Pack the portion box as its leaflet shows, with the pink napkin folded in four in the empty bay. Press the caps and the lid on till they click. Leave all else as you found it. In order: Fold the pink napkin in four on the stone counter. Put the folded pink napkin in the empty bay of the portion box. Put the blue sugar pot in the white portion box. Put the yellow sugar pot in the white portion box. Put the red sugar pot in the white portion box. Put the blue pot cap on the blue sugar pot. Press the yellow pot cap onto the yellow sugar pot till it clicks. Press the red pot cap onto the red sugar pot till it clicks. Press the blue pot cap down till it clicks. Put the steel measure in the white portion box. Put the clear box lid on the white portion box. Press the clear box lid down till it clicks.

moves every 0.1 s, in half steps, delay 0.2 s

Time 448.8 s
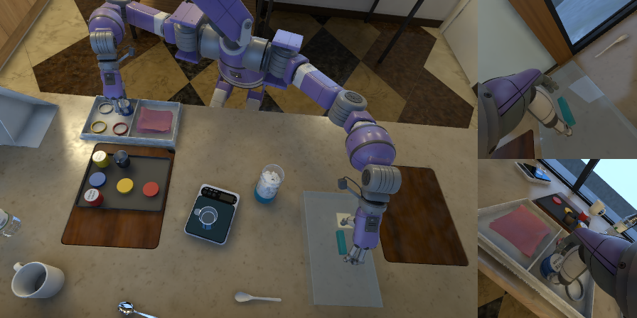C560 R409701421502600501514501401040t515518624i524573625m506574625r490543556e394665517 L595686295500600500504500600088t515505624i524402626m507402625r490460566e601655391

R500498500t500505500i500498500m500498500
R500498500t500499500i500501500m500501500
R500498500t500499500i500501500
Rt500499500i500502500m500502500
R500494500t500498500i500502500m500502500
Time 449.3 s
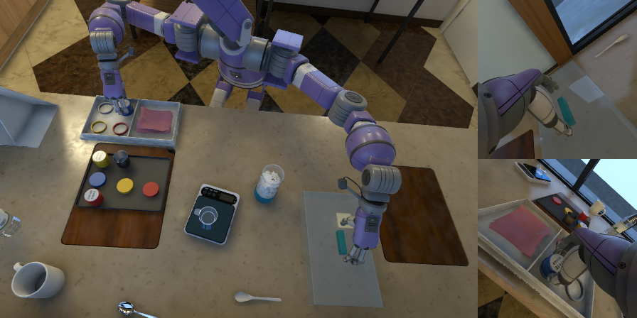C560 R409701421502600501514501401044t515516624i524575625m506575625r490543556e394665517 L595686295500600500504500600088t515505624i524402626m507402625r490460566e601655391

R500468498t500495500i500506500m500506500r500499502
R500444490t500492500i500510500m500509500r500499505
R494450458500504500500r500498506
R490470422500506500500r500499506
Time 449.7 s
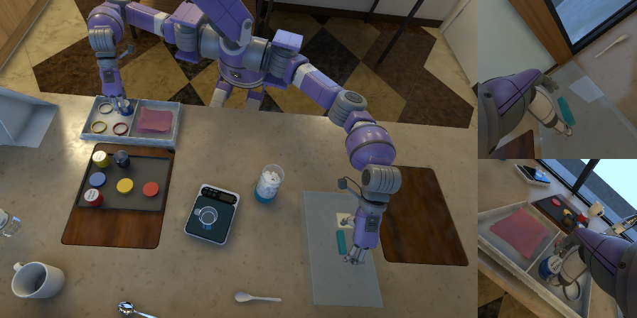C560 R409697421502600501514501401052t515513625i524579626m506580625r490542557e394665516 L595686295500600500504500600088t515505624i524402626m507402625r490460566e601655391

R486490398500508502500m500502500r500499505
R484500388498510502500
R484506388498510502500r500500502
R486508388498510502500e494496394
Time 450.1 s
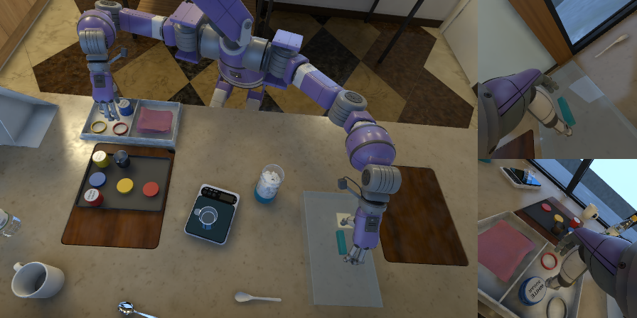C560 R407691405502600501509501400063t515508625i524586625m506585625r490540565e389664501 L595686295500600500504500600088t515505624i524402626m507402625r490460566e601655391

R486506388498510502500e500492398
R484504390498510504500
R484506396498510504500
R486504404498508502500
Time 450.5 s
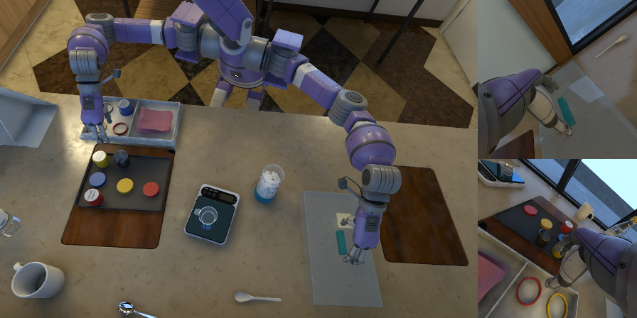C560 R404692383502600501503501400063t515507625i524586625m506586625r490540566e387663479 L595686295500600500504500600088t515505624i524402626m507402625r490460566e601655392

R490506428498506502500
R492504450498506502500
R494502474
hold
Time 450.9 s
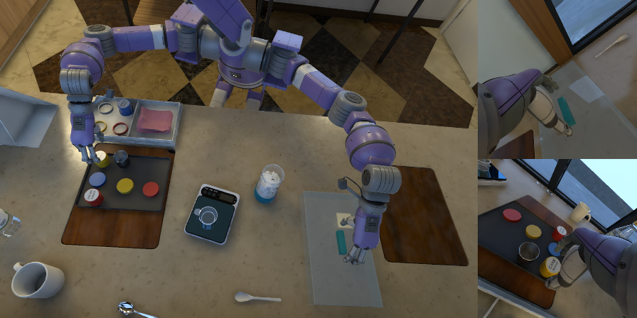C560 R402693365500600501498501400063t515507625i524586625m506586625r490540566e390663461 L595686295500600500504500600088t515505624i524402626m507402625r490460566e601655391

hold
hold
hold
hold
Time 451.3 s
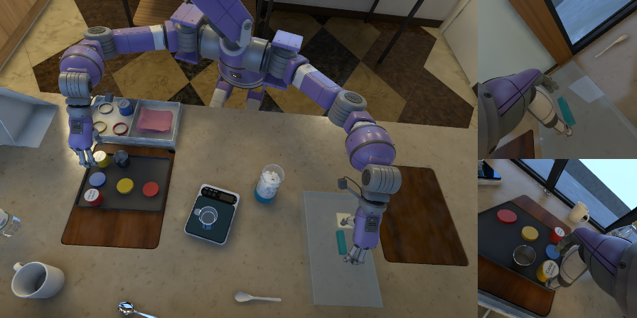C560 R401693363500600500496500400063t515507625i524586625m506586625r490540566e391663459 L595686295500600500504500600088t515505624i524402626m507402625r490460566e601655391

hold
R500518502
R500538504t500505500i500498500m500498500
R500544504t500502500
R500536502t500503500
R498520502t500509500i500495500m500495500r500500498
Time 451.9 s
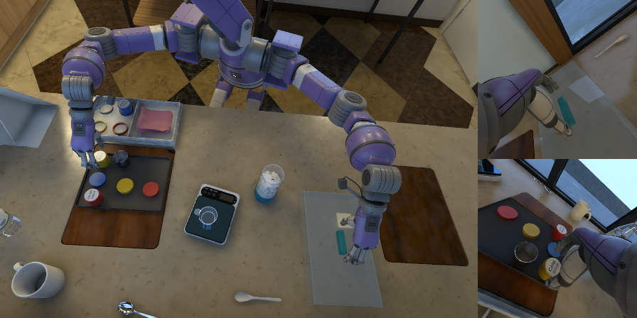C560 R401698363500600500496500400060t515510625i524585625m506585625r490540566e391665460 L595686295500600500504500600088t515505624i524402626m507402625r490460566e601655391

Rt500502500i500499500m500499500r500500501
R500500500t500508499i500495499m500495499r500500499
Rt500496500i500501500m500501500r500500501
hold
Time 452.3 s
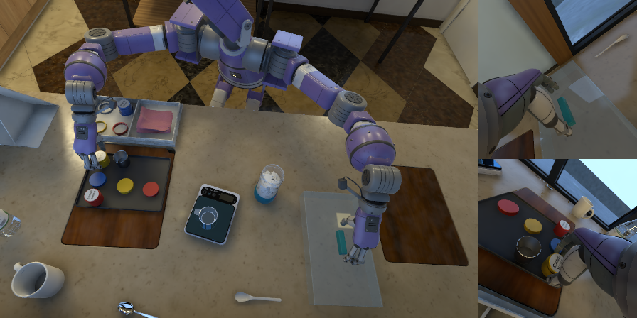C560 R401702364500600500496500400051t515515624i524581625m506581625r490540566e390667461 L595686295500600500504500600088t515505624i524402626m507402625r490460566e601655391

hold
R500500500t500505500i500495500m500495500
R500502500t500505500i500495500m500495500
Rt500505500i500495500m500495500
Rt500504500i500495500m500495500
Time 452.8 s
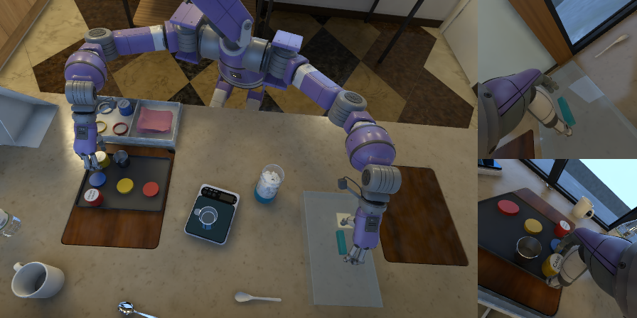C560 R401702364500600500496500400053t515513625i524581625m506581625r490540566e391667461 L595686295500600500504500600088t515505624i524402626m507402625r490460566e601655391

Rt500504500i500495500
Rt500499500i500495500m501500500
Rt500506499i500498500m500498500
R500496500t501513498i499496499m500495499r500500497
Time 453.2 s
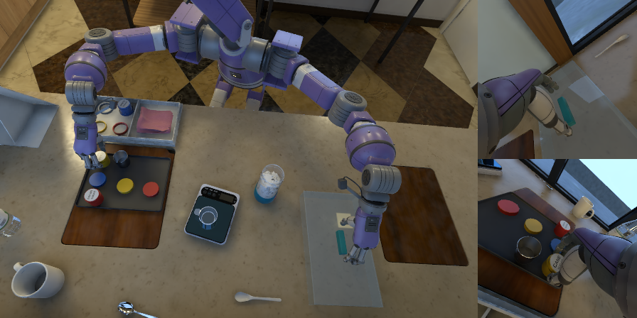C560 R401702364500600500496500400043t515517625i524575626m506575625r490540566e391667461 L595686295500600500504500600088t515505624i524402626m507402625r490460566e601655391

R500472500t501519496i499493498m500492498e502484496
R500444502r500500497e502474496
R496422512500502500500t501518496i499490498m500490497r500500497
R490420530500506500500
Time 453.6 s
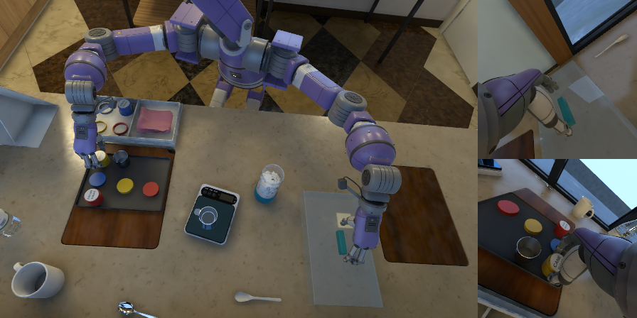C560 R401700364500600500496500400041t515519624i524574625m506575625r490540564e391666460 L595686295500600500504500600088t515505624i524402626m507402625r490460566e601655391

R478440558500516500500r500500497
R470476584500526500500
R466496596500528500500r500501497
R466500596500528500500
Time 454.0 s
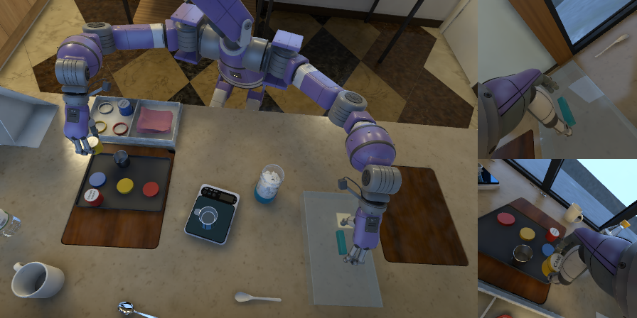C560 R399686370500600500491500400040t515519624i524574625m506575625r490540560e390661464 L595686295500600500504500600088t515505624i524402626m507402625r490460566e601655391

R468502592502526500500
R472502580502524500500r500501498
R478500562502518500500
R486500542502512500500
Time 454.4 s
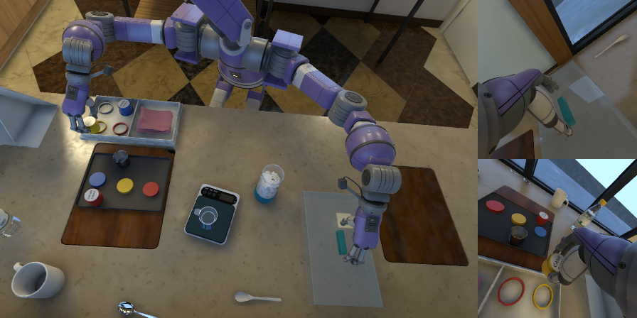C560 R392685389500600499472499404040t515519624i524574625m506575625r490541558e387662482 L595686295500600500504500600088t515505624i524402626m507402625r490460566e601655391

R492500522
hold
R500500500
hold
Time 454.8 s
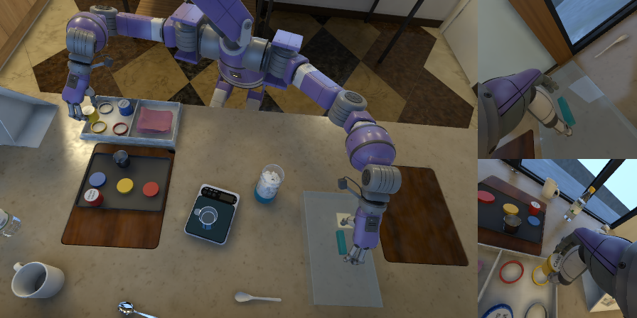C560 R389685399499600500462500407040t515519624i524574625m506575625r490542556e387663491 L595686295500600500504500600088t515505624i524402626m507402625r490460566e601655391

hold
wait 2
R500528502
R500556506
R500566506
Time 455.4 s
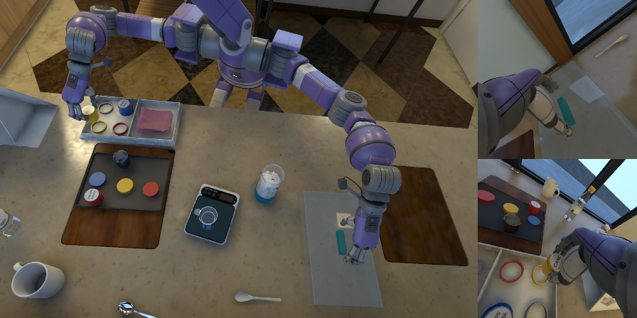C560 R389686399500600500463500407040t515519624i524574625m506575625r490542556e387663491 L595686295500600500504500600088t515505624i524402626m507402625r490460566e601655391

R500556502
R502544500
R500532500
R500518500
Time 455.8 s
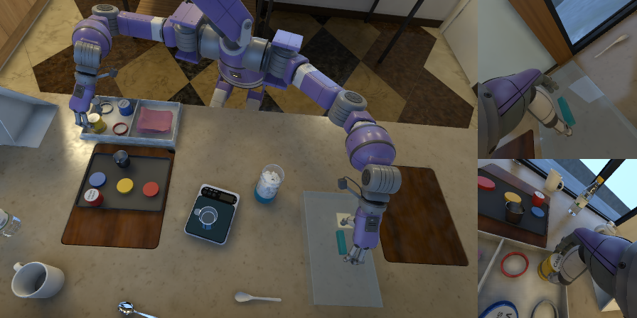C560 R389699399500600501463500407040t515519624i524574625m506575625r490542556e388665495 L595686295500600500504500600088t515505624i524402626m507402625r490460566e601655391

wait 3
R500500500t501509499i499495499m500495499
R500498500t500501500i500500501m500499500
Rt500499500i500501500m500501500
R500498500t500499500i500502500m500502500
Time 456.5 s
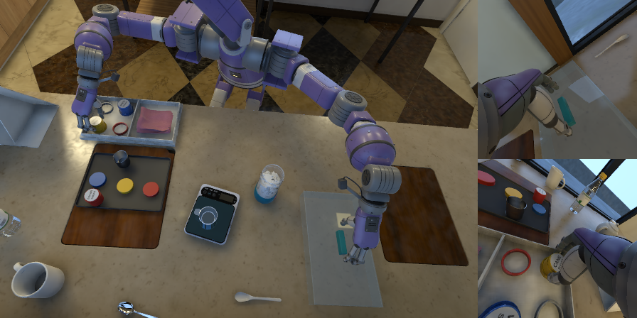C560 R389701399499600500463500407041t515518624i524574625m506575625r490542556e388665496 L595686295500600500504500600088t515505624i524402626m507402625r490460566e601655391

Rt500498500m500502500
R500494500t500498500i500503500m500503500
R500468498t500492500i500508500m500508500r500499504
R502444490t500492500i500509500m500508500r500498506
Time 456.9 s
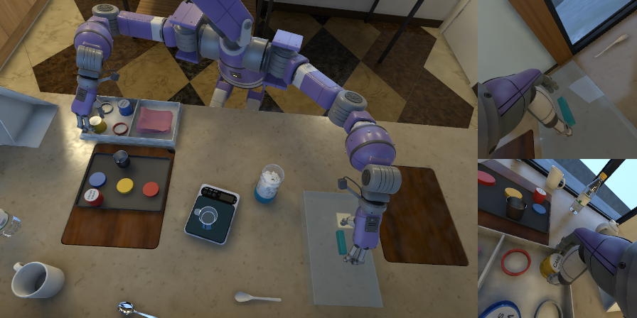C560 R389701399500600500463500407045t515516624i524576625m506577625r490542556e388665496 L595686295500600500504500600088t515505624i524402626m507402625r490460566e601655391

R510448456r500498507e494486446
R518470420r500499506e496484414 Le498496502
R524490394500500500500e500486394
R524502390
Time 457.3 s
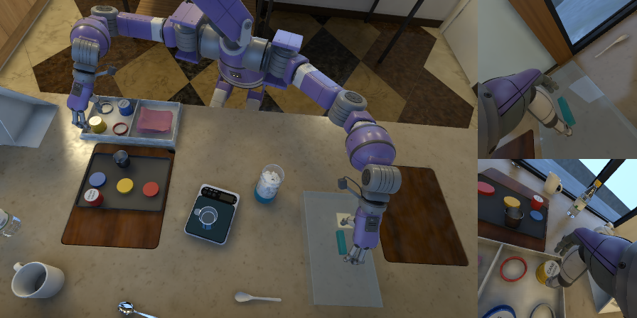C560 R389692396500600500463500407061t515509624i524585625m506585625r490540562e387664491 L595686295500600500504500600088t515505624i524402626m507402625r490460566e601655391

R524504386
R524504388r500500501
R524506388
R526504388e540492398
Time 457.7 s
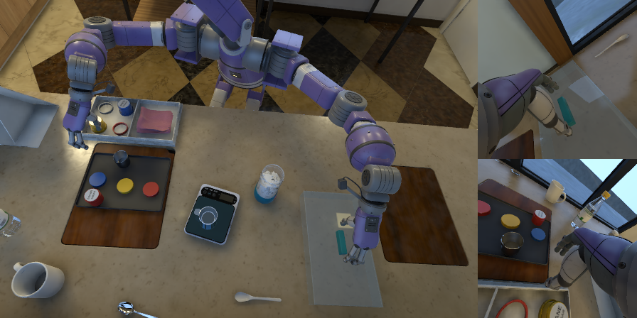C560 R395692371500600501463501407063t515508624i524586625m506585625r490540565e390662463 L595686295500600500504500600088t515505624i524402626m507402625r490460566e601655391

R524506388e550490398
R524504390e558492400
R522506396e564494408
R520506406
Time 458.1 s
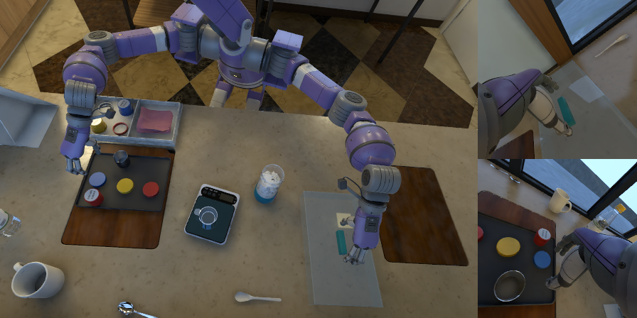C560 R399692351500600501463501407063t515508624i524586625m506585625r490540566e397660446 L595686295500600500504500600088t515505624i524402626m507402625r490460566e601655391

R516502424
R510504448
R504502474
R500502490
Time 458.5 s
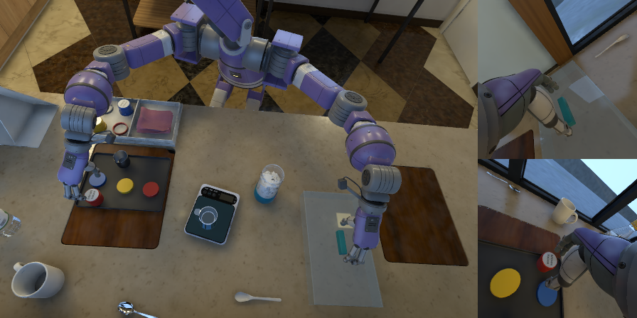C560 R404693333500600501463501407063t515508624i524586625m506585625r490540566e410659429 L595686295500600500504500600088t515505624i524402626m507402625r490460566e601655391

hold
hold
hold
hold
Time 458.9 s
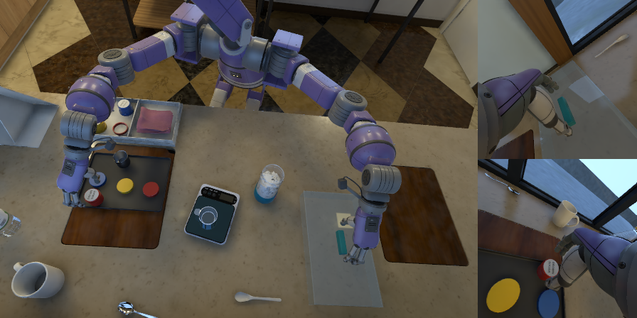C560 R404693329500600500463500407063t515508624i524586625m506585625r490540566e414659425 L595686295500600500504500600088t515505624i524402626m507402625r490460566e601655391

hold
R498520500t500501500
R498538500t500506500i500497500m500497500r500500499
R498544500t500502500i500498500m500498500r500501500
R500534500t500503500i500498500m500498500
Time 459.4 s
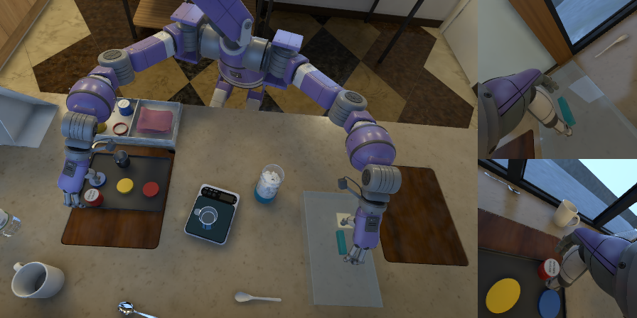C560 R404696329500600500463500407062t515508624i524586625m506585625r490540566e414660426 L595686295500600500504500600088t515505624i524402626m507402625r490460566e601655391

R500518500t500510499i499495500m500495499r500500498
Rt500503500i500498500m500498500r500499500
Rt500498500m500500501
Rm500502500r500500501
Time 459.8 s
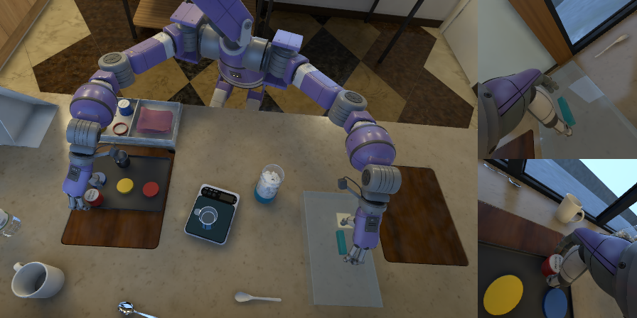C560 R404702329500600500463500407050t515516624i523581625m506581625r490540565e413663426 L595686295500600500504500600088t515505624i524402626m507402625r490460566e601655391

Rt500502500i500497500m500497500
R500502500t500505500i500495500m500495500
Ri500495500m500495500
Rt500504500i500495500m500495500
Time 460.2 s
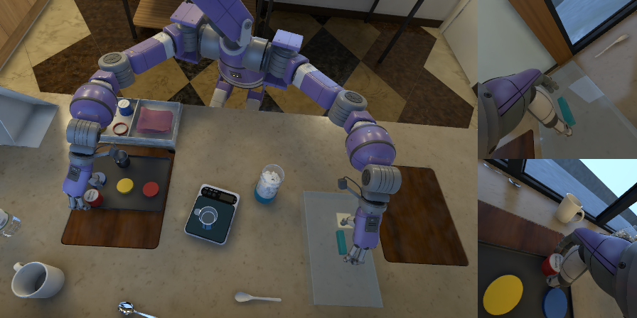C560 R404702329500600500463500407051t515514624i524580625m506580625r490540566e413663426 L595686295500600500504500600088t515505624i524402626m507402625r490460566e601655391

Rt500504500i500495500m500495500
Rt500499500i500499500m500499500
Rt500507499i500498499m500498499r500500499
R500502500t501514498i499495499m500495498r500500497
R500496500t501519497i499492499m500493498
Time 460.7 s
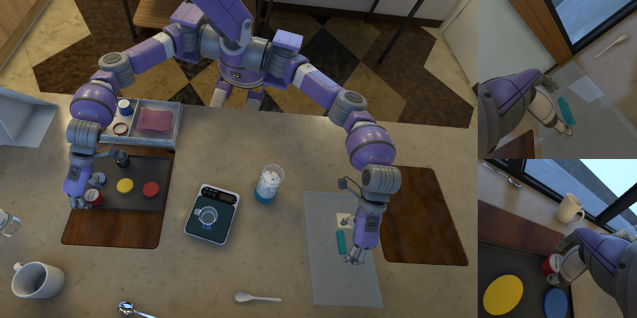C560 R404702329500600500463500407044t515517624i524575625m506576625r490540566e413664426 L595686295500600500504500600088t515505624i524402626m507402625r490460566e601655391

R500468500t501517497r500500497
R500436504t501517497i499490499m500491498r500500497
R502416524500498500500
R504418550500496500500i499490498r500500497e464462540
R504446582500494500500e436478572
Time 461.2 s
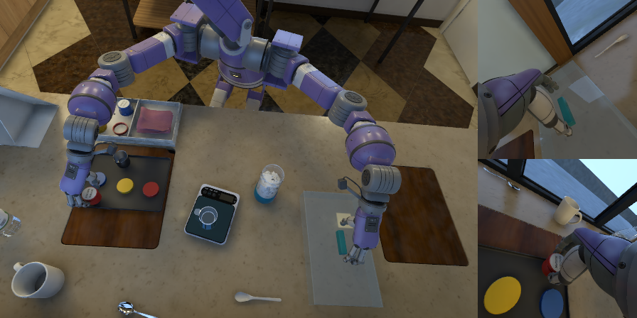C560 R404696329500600500463500407041t515519624i524575626m506575625r490540562e413661426 L595686295500600500504500600088t515505624i524402626m507402625r490460566e601655391

R506480606500492500500t502518496i499491498r500501497e422500598
R506500622502492498500e424512606
R508502622502492498500e436514610
R508502622502492498500r500501499e448514608
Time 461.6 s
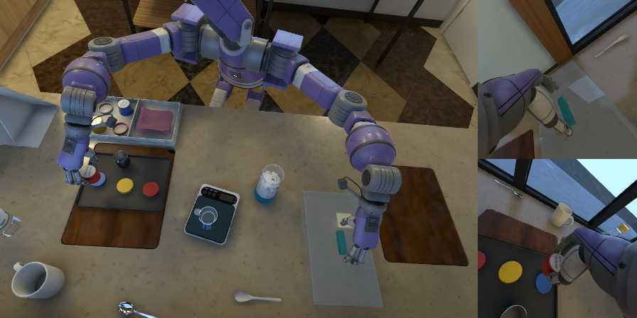C560 R405685344499600500466499406041t515519624i524574625m506575625r490540558e402657439 L595686295500600500504500600088t515505624i524402626m507402625r490460566e601655391

R508502620502492498500e458512606
R508500618502490498500e468506604
R508504620502490500500r500501499
R506502614502492500500
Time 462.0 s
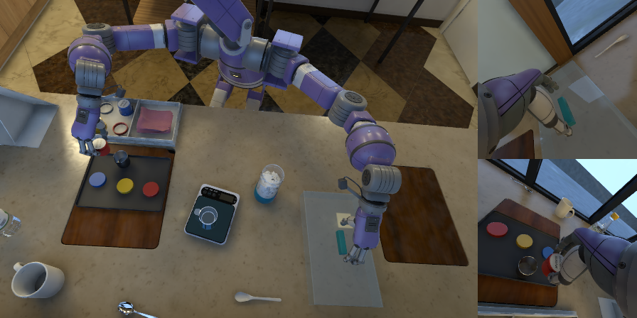C560 R406685371500600499472499404041t515519624i524574625m506575625r490542557e389660466 L595686295500600500504500600088t515505624i524402626m507402625r490460566e601655391

R506502604502492498500
R506502580502494498500
R504502556502496498500
R502502530
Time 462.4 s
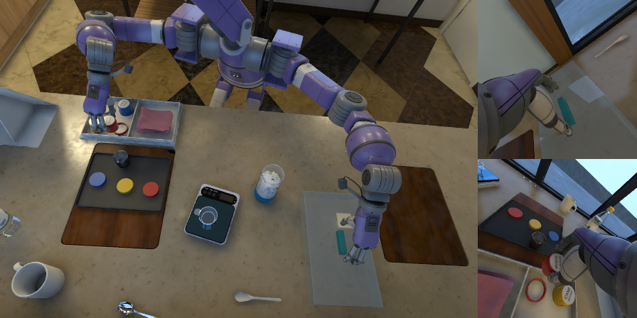C560 R408685391499600499477499403041t515519624i524574625m506575625r490543556e387661482 L595686295500600500504500600088t515505624i524402626m507402625r490460566e601655391

hold
hold
hold
hold
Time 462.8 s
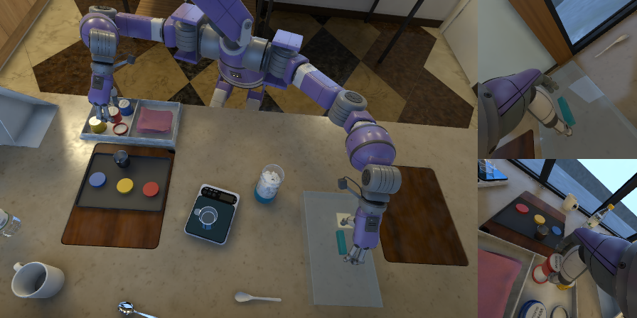C560 R408685399500600500479500402041t515519624i524574625m506575625r490543556e387662489 L595686295500600500504500600088t515505624i524402626m507402625r490460566e601655391

hold
hold
R500528500
R500556500
R500566502t503518496
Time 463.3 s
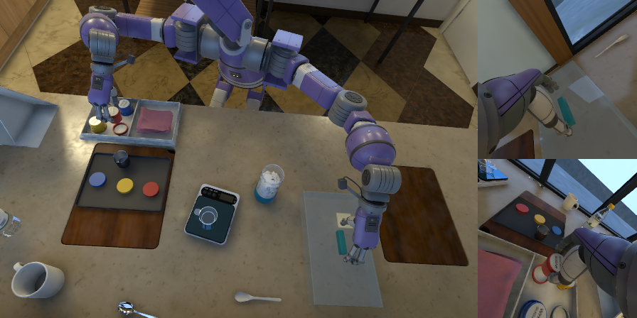C560 R408687399500600500479500402041t515519624i524574625m506575625r490543556e387662489 L595686295500600500504500600088t515505624i524402626m507402625r490460566e601655391

R500554502
R500540500
R500534500
R500518500
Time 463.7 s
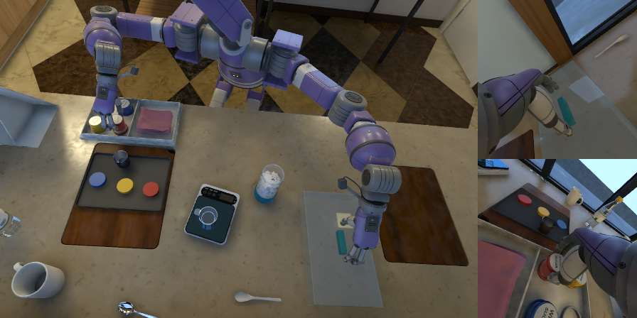C560 R408698399500600500479500402041t516519624i524575625m506575625r490543556e387664492 L595686295500600500504500600088t515505624i524402626m507402625r490460566e601655391

hold
hold
Rt501509499i499495499m500496499
R500498500t500499500i500499500m500499500
R500496500i500501500m500501500
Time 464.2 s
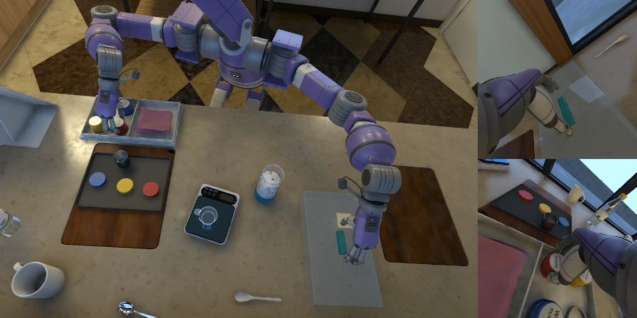C560 R408701399500600500479500402041t516519624i524575625m506575625r490543556e387665493 L595686295500600500504500600088t515505624i524402626m507402625r490460566e601655391

Rt500499500i500502500m500502500
Rt500499500i500502500m500502500
R500496500t500498500i500503500m500503500
R500472500t500492500i500508500m500508500r500499504
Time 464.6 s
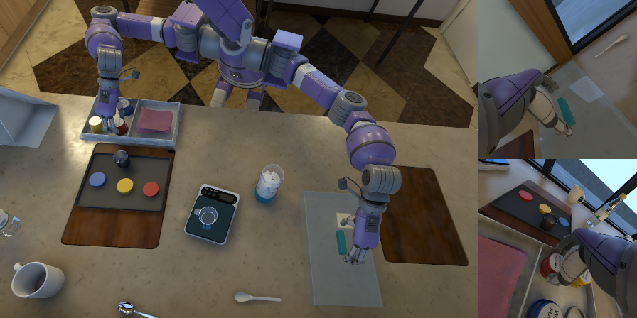C560 R408700399500600500479500402045t515517624i524577625m506577625r490543556e387665493 L595686295500600500504500600088t515505624i524402626m507402625r490460566e601655391

R500450492t500490500i500510500m500510500r500498506
R496450464r500497507
R490468430r500499505e498486428 Le498500500
R486488408r500500504e502488412
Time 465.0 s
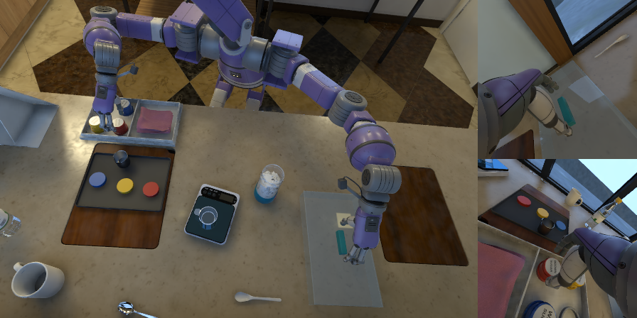C560 R408693396500600500479500402064t515507624i524587625m506587625r490540562e387664488 L595686295500600500504500600088t515505624i524402626m507402625r490460566e601655391

R486498398e508490406
R488508400e512500410
R486506398r500500501e518498410
R486508396e524500408
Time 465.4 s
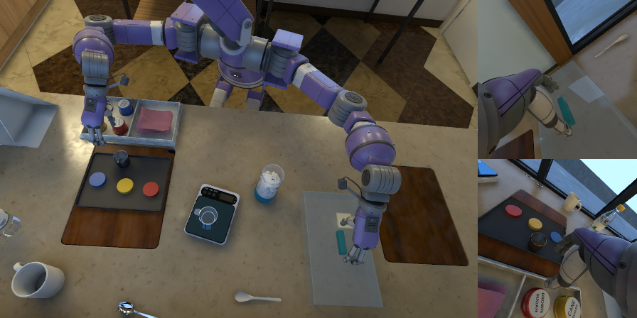C560 R406691379501600501479501402067t515506624i524588625m506588625r490540565e388662474 L595686295500600500504500600088t515505624i524402626m507402625r490460566e601655391

R486506396e530496410
R488508408e532496420
R488506416
R490504438498500502500
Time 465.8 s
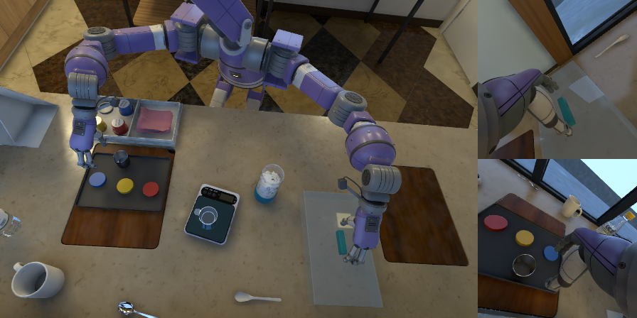C560 R403693358501600501479501402067t515506624i524588625m506588625r490540566e392662456 L595686295500600500504500600088t515505624i524402626m507402625r490460566e601655391

R492504454
R496502476
hold
hold
